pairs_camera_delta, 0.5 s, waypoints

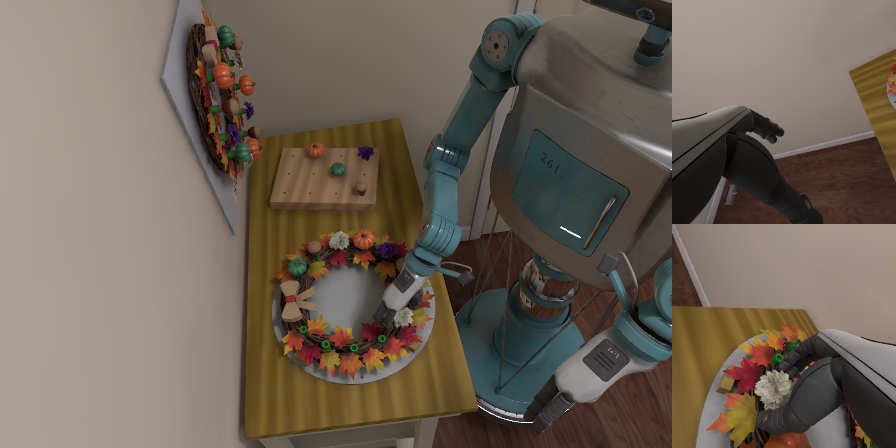R 145 200 1050, 11 60 79, -83 49 -26, 57, tips 15 10 125, 21 82 126, 4 83 125. L 314 233 653, 10 61 79, 83 -49 27, 96, tips 15 12 123, 21 -106 124, 4 -106 125. Base. Camera 1046, -10 -61 -79

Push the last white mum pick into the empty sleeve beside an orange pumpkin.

R: position x=-3 y=-13 z=-17 grip=-22 thumb thumb_x=+0 thumb_y=+12 thumb_z=+0 index index_x=+0 index_y=-9 index_z=+0 middle middle_x=+0 middle_y=-8 middle_z=+0 | base forward=+0 left=+0 turn_left=+0.0
